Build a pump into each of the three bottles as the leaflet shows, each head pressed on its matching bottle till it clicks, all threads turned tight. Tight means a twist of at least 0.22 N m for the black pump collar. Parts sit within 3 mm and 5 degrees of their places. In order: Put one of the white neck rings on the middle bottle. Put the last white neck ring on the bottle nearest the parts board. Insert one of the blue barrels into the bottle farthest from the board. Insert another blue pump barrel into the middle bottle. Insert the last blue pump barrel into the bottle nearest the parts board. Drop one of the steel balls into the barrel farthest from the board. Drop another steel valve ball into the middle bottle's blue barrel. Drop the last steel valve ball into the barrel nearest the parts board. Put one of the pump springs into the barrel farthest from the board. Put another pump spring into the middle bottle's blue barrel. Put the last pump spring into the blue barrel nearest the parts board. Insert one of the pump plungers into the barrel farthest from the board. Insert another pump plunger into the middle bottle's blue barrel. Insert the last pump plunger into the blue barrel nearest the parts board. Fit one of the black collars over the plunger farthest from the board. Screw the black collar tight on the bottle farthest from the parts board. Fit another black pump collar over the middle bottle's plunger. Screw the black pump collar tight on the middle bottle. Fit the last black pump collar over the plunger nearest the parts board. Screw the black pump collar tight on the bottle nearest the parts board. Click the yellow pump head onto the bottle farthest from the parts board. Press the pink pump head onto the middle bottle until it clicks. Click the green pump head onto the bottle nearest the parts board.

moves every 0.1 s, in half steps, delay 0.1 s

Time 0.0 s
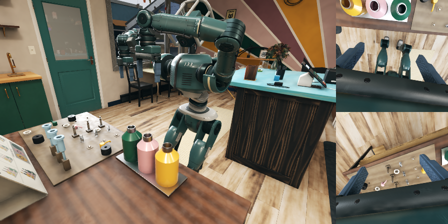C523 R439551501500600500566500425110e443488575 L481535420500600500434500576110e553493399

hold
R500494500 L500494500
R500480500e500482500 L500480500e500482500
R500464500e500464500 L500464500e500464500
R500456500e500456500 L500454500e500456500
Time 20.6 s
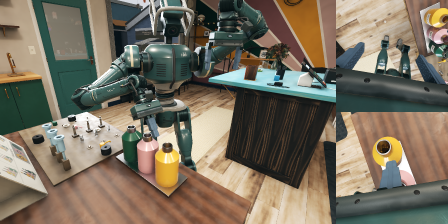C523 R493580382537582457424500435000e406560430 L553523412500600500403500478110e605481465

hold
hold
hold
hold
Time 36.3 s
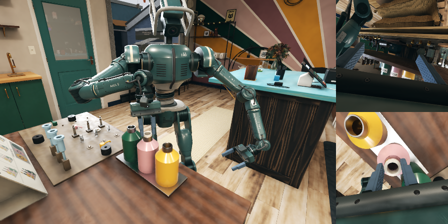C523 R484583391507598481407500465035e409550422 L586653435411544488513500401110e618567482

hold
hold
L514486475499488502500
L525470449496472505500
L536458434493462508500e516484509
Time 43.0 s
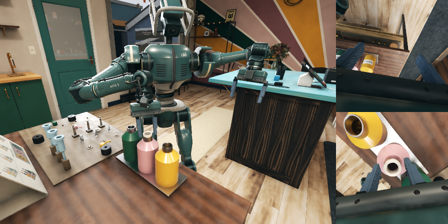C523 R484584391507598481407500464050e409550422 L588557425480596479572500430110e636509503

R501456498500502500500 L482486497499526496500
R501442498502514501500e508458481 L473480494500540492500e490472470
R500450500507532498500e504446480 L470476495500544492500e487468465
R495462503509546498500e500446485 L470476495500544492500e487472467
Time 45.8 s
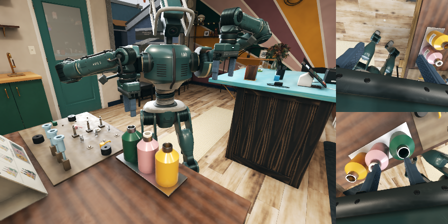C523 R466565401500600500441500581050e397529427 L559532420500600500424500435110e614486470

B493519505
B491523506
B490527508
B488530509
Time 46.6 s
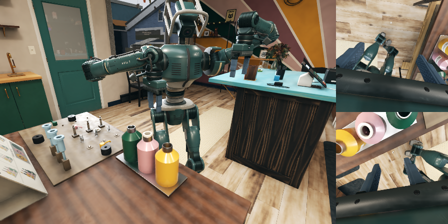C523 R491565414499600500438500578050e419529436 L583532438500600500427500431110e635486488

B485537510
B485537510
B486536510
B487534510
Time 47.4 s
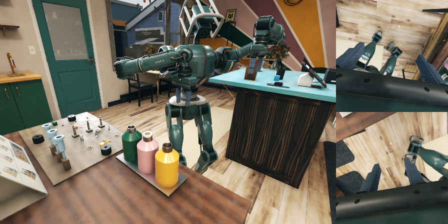C523 R522565432499600500434500575050e450529450 L613532461500600500431500427110e662486515

B493517505
B495513504
B497508503
B499504501
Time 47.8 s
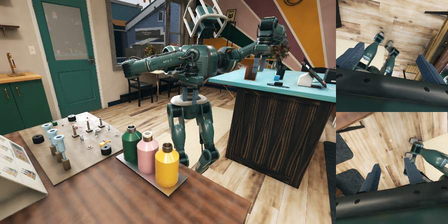C523 R530565437499600500432500574050e458529454 L620532467500600500433500426110e669486523

B502503502
B506507507
B510513514
B514520519
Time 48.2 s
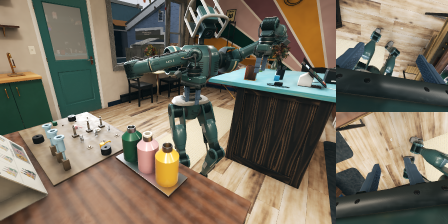C523 R534565436500600500431500573050e461529453 L623532467500600500434500425110e671486524

B518525524
B522529528
B525532531
B526535534
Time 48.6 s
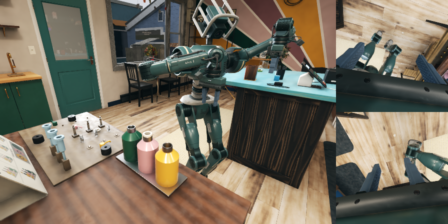C523 R556565431500600500426500567050e480529444 L643532469500600500440500420110e685486529

B527536535
B527537536
B527536536
B526535535
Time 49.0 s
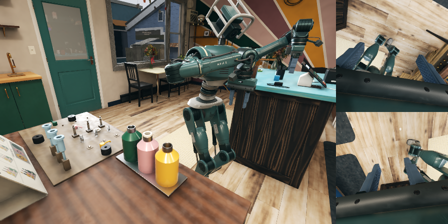C523 R588565427499600500419499559050e510529431 L670532474500600500448500414110e705486537

B524532532
B522529528
B519525524
B515520520
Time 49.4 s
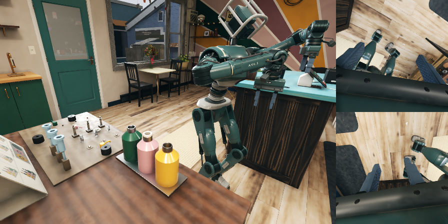C523 R615565426499600500414499551050e539529423 L693532480500600500456500410110e723486547

B511515515
B507509509
R498500499
hold
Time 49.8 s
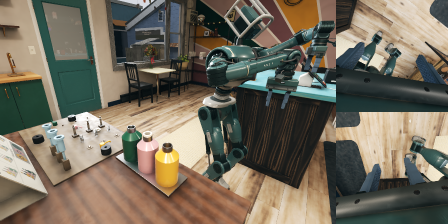C523 R627565426499600500412499548050e553529420 L703532484500600500460500408110e731486553

hold
hold
hold
hold
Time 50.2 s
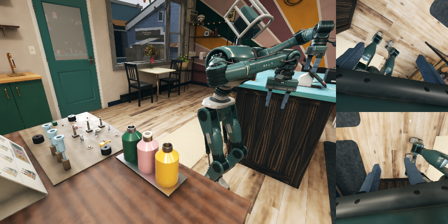C523 R626565426499600500412500548050e553529420 L702532484500600500460500408110e731486553

R500504500 L500504500
R500510500e500510500 L500510500e500510500
R500518500e500518500 L500518500e500518500
R500522500e500524500 L500522500e500524500
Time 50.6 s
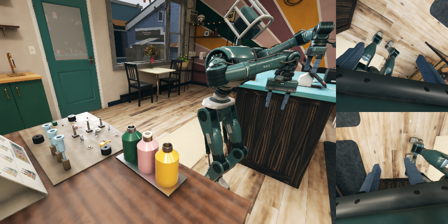C523 R627567426500600500412500548050e553530420 L702534484500600500460500408110e731487553

R500528500e500530500 L500528500e500530500
R500536500e500536500 L500536500e500536500
R500542500e500540500 L500542500e500540500
R500546500e498542499 L500546500e500542500
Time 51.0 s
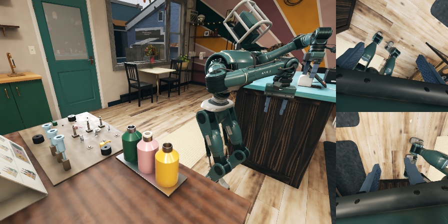C523 R627574426500600500412500548050e553536420 L702541484500600500460500408110e731493553

R500552500e498546501 L500552500e502546501
R500548500e498546499 L500548500e502546501
R500544500e500544500 L500544500e500544500
R500540500e500542500 L500540500e500542500
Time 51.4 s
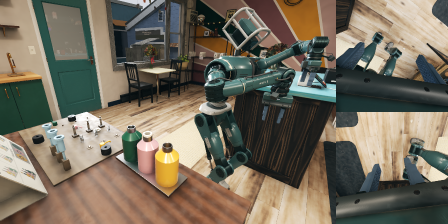C523 R627584426499600500412500548050e553546420 L702551484500600500460500408110e731503553

R500540500e500542500 L500540500e500540500
R500540500e500540500 L500540500e500540500
R500542500e500540500 L500542500e500542500
R500544500e500542500 L500542500e500542500
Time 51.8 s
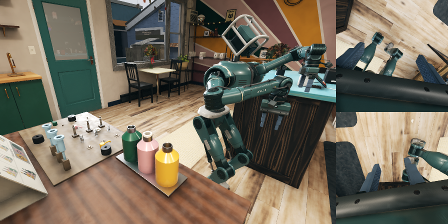C523 R627593426499600500412500548050e553555420 L702560484500600500460500408110e731512553

R500540500e500542500 L500540500e500542500
R500538500e500540500 L500538500e500540500
R500538500e500538500 L500538500e500540500
R500542500e500540500 L500542500e500540500
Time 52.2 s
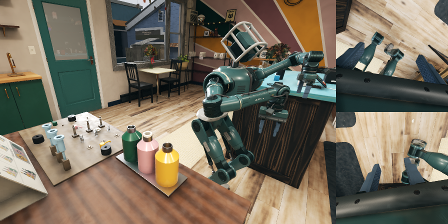C523 R627602426500600500412500548050e553564420 L702569484500600500460500408110e731521553

R500542500e500542500 L500542500e500542500
R500540500e500542500 L500540500e500542500
R500538500e500542500 L500540500e500540500
R500540500e500540500 L498540499e500538500
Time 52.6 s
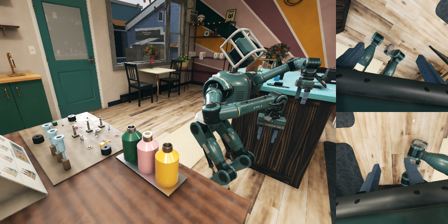C523 R627611426500600500412500548050e553573420 L702578484500600500460500408110e731530553

R500540500e500538500 L500540500e500538500
R500540500e500538500 L500540500e500540500
R500540500e500540500 L500540500e500540500
R500540500e500540500 L500538500e500540500
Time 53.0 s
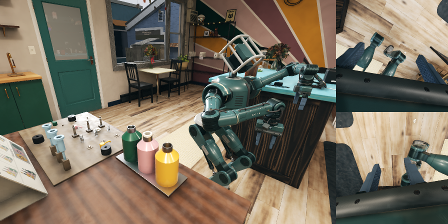C523 R627620426499600500412500548050e553581420 L702587484500600500460500408110e731538553

R500538500e500540500 L500538500e500540500
R500538500e500540500 L500538500e500540500
R500538500e500538500 L500538500e500538500
R500538500e500538500 L500538500e500538500
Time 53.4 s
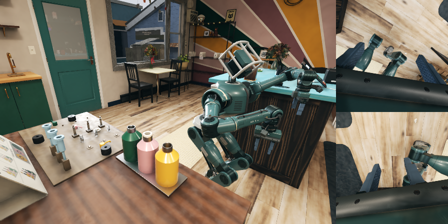C523 R627628426500600500412500548050e553590420 L702595484500600500460500408110e731547553

R500538500e500538500 L500538500e500538500
R500540500e500538500 L500540500e500538500
R500540500e500538500 L500540500e500538500
R500536500e500538500 L500536500e500538500
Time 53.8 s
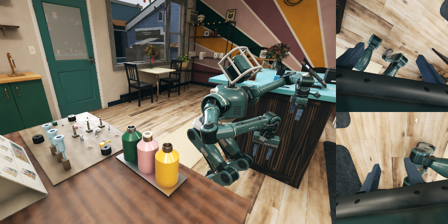C523 R627637426499600500412500548050e553598420 L702604484500600500460500408110e731555553

R500536500e500538500 L500536500e500538500
R500538500e500538500 L500540500e500538500
R500540500e500538500 L500540500e500538500
R500538500e500538500 L500536500e500538500
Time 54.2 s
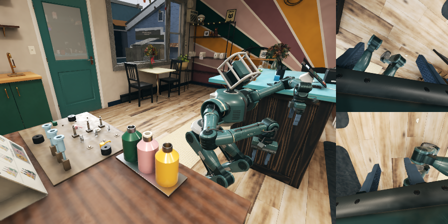C523 R627645426500600500412500548050e553607420 L702612484500600500460500408110e731564553

R500538500e500538500 L500538500e500538500
R500538500e500538500 L500540500e500538500
R500538500e500538500 L500538500e500538500
R500536500e500538500 L500536500e500538500
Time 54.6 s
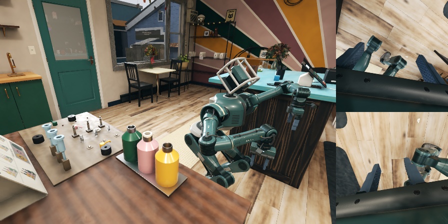C523 R627653426500600500412500548050e553615420 L702620484500600500460500408110e731572553

R500536500e500538500 L500536500e498538499
R500536500e500540500 L500536500e498540499
R500534500e502540499 L500532500e498538499
R500528500e502534499 L500526500e498532499
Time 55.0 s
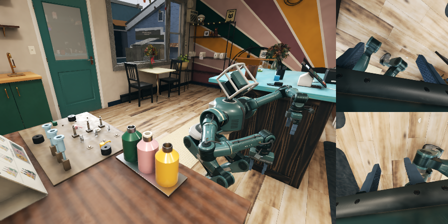C523 R627661426500600500412500548050e553623420 L702628484500600500460500408110e731580553

R500520500e500524500 L500520500e498524499
R500514500e500514500 L500516500e500514500
R500508500 Le500506500
L500504500
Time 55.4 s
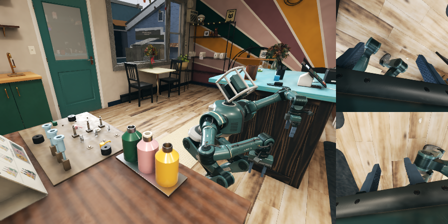C523 R627665426499600500412500548050e553629420 L702632484500600500460500408110e731586553

hold
hold
R488530497500514500500
R474560495500528500500
R462582493499538502500
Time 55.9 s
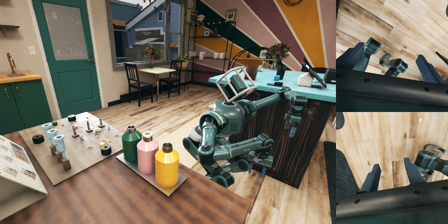C523 R626667426500600500414500551050e552630420 L702632484500600500460500408110e731586553

R459592492499544502500
R457598491500548500500
R456598493498548499500
R456598493498546499500
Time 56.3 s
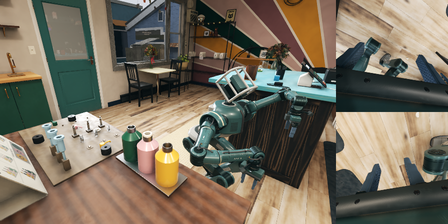C523 R617686424499600501435499576050e542635425 L702632484500600500460500408110e731586553

R456598495500546500500
R455598497500548500500
R456598502498548501500
R455598504498548501500
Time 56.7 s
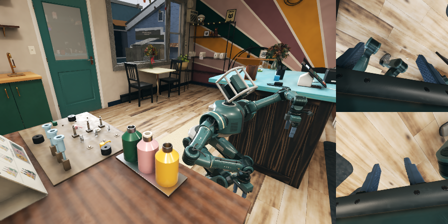C523 R608708424500600501465499594050e534638430 L702632484500600500460500408110e731586553

R454596507500546500500
R454596509500546500500
R454596514498546499500e493514508
R453602518495542494500
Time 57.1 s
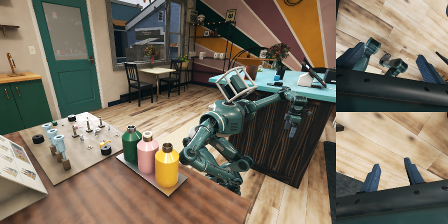C523 R599729425500600500500500600050e530642433 L702632484500600500460500408110e731586553

R450608521494536492500
R448612527495534490500
R449610531493534490500
R446610534493534490500
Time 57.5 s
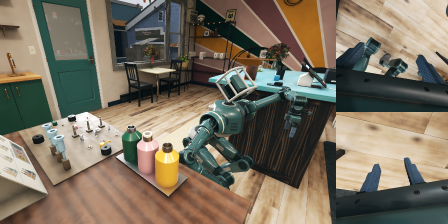C523 R589752430504600497529502596050e529647436 L702632484500600500460500408110e731586553

R449608539493532490500
R448606541493534490500
R450604544493534490500
R449602546493534490500
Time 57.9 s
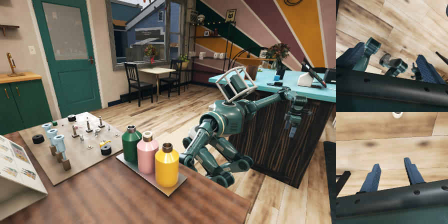C523 R578776438511599490552503585050e529659442 L702632484500600500460500408110e731586553

R449600546493532490500
R452594542495530490500
R458582538494528492500
R467562528495522494500
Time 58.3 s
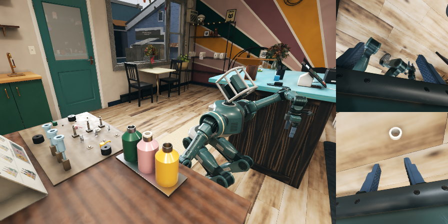C523 R568798448515597483572501570050e529675458 L702632484500600500460500408110e731586553

R473544521497514497500
R487520509
R497506503498502499500
hold
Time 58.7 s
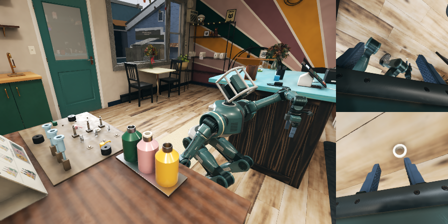C523 R562808453516597479579500561050e530683471 L702632484500600500460500408110e731586553

hold
R508512509
R514526517502498501500
R515534519502496501500
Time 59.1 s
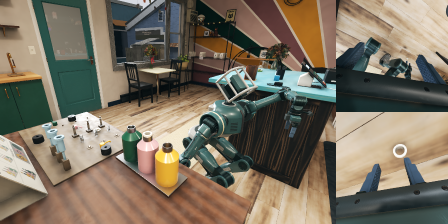C523 R563809454516596479580500561050e531684472 L702632484500600500460500408110e731586553

R514534515
R514536510502498501500
R510536501
R505534497
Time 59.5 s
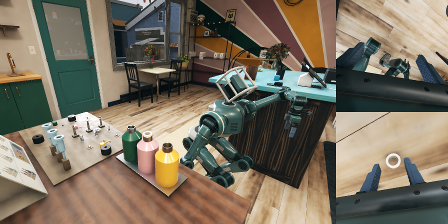C523 R567817457516597480578500562050e539691477 L702632484500600500460500408110e731586553

R503530497
R503522497
R502514501
hold
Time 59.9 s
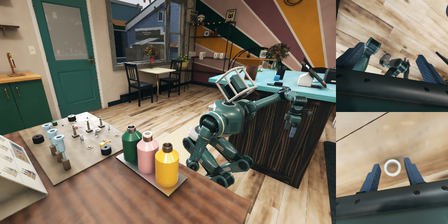C523 R568823456517597481578499563050e549696481 L702632484500600500460500408110e731586553

hold
hold
hold
R501502498
hold
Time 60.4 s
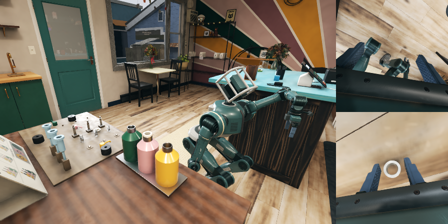C523 R568824456516597480578500563050e551697481 L702632484500600500460500408110e731586553

R501500498
hold
hold
hold
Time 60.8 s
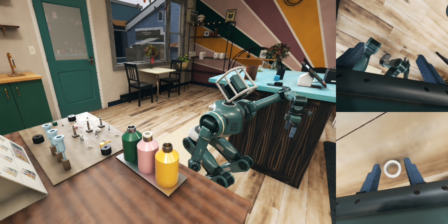C523 R568824456516597480578500563050e551697481 L702632484500600500460500408110e731586553

R500500500500500500460
R500500500500500500460
R500500500500500500460
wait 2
R500500500500500500460
hold
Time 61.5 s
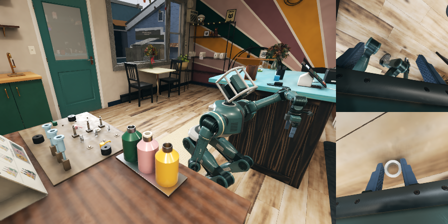C523 R568824455516597480578500563035e551697481 L702632484500600500460500408110e731586553

hold
R502488492498500499500
R501464490
R497446495
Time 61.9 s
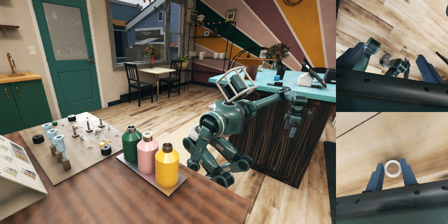C523 R568822454516596479578500563034e549696480 L702632484500600500460500408110e731586553

R496438501502500501500
R497442497
R497450497
R499468498e476474474
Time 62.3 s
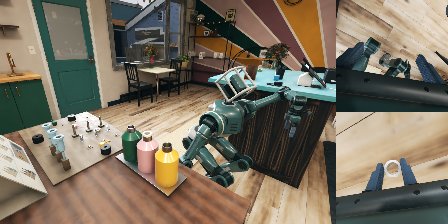C523 R567810454516597480578500562034e534686471 L702632484500600500460500408110e731586553

R501486498e492488485
hold
hold
hold
hold
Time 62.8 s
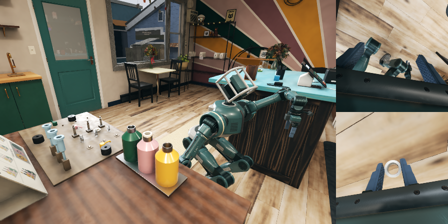C523 R567807454516597480578500562034e531682467 L702632484500600500460500408110e731586553

R511478484501488504500
R522454469504476509500
R525436457505468512500
R528428454506464514500
